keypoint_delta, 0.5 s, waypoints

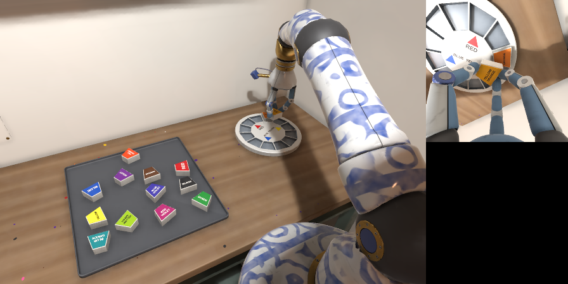R 235 514 827, 1 100 0, 66 -1 75, 29, tips 0 -44 148, 10 5 149, -10 5 149. Base. Camera 1385, 2 63 78, 100 -3 0

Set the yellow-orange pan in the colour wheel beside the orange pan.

R529508514510500510488500491t500511498i496492497m504492497 B500500500
